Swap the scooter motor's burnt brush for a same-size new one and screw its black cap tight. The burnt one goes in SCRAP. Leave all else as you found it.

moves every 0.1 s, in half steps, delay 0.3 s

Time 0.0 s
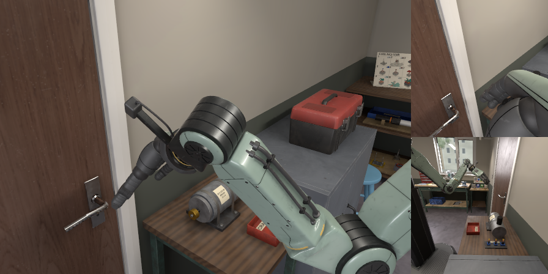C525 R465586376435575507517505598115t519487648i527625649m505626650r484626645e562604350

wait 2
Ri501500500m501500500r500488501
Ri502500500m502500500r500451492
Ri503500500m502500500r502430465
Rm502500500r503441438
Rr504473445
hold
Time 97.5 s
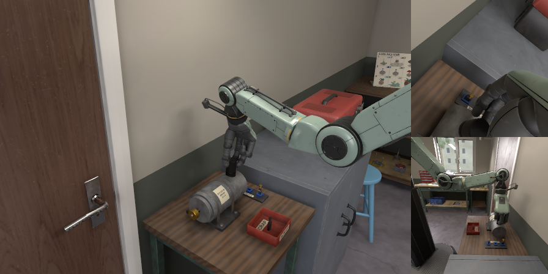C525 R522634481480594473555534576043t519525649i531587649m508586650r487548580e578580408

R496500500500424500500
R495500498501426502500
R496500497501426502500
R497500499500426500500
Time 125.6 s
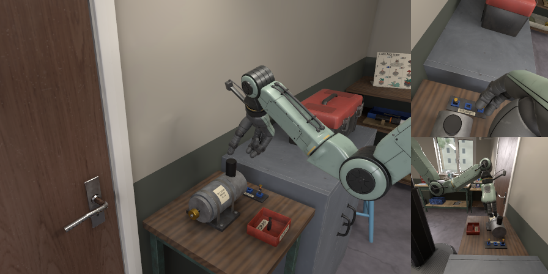C525 R530618471456590501572534561079t519507649i531605650m508605650r487548580e588592395

R515486480513496509500
R504496494504498505500
R498500501
hold
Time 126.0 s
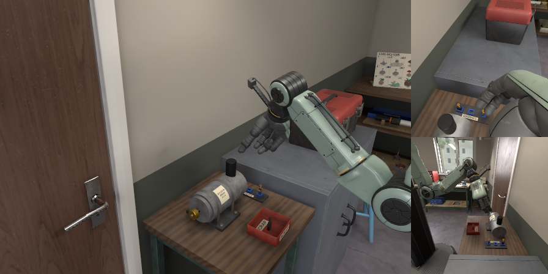C525 R536612464446583513563531571079t519507649i531605650m508605650r487548580e601601381

hold
hold
hold
hold
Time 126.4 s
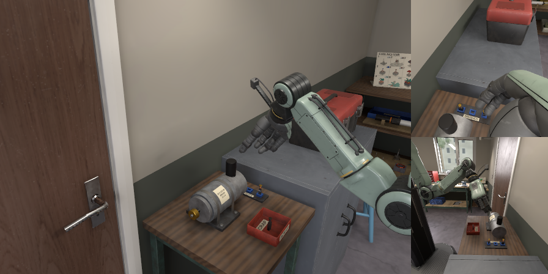C525 R536611464445582513563531572079t519507649i531605650m508605650r487548580e603602380

hold
hold
hold
hold
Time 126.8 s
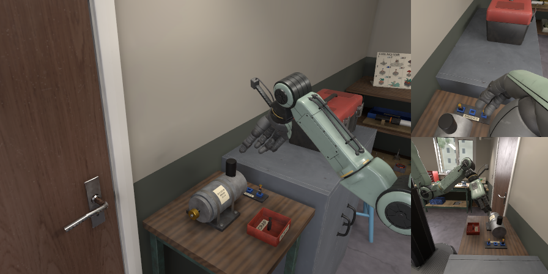C525 R536611464445582513563531572079t519507649i531605650m508605650r487548580e603602380

hold
hold
hold
hold
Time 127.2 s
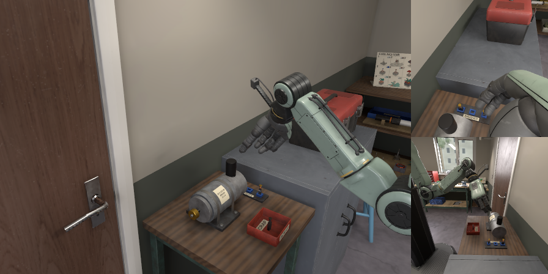C525 R536611463445582513563531572079t519507649i531605650m508605650r487548580e603602380

hold
hold
hold
hold
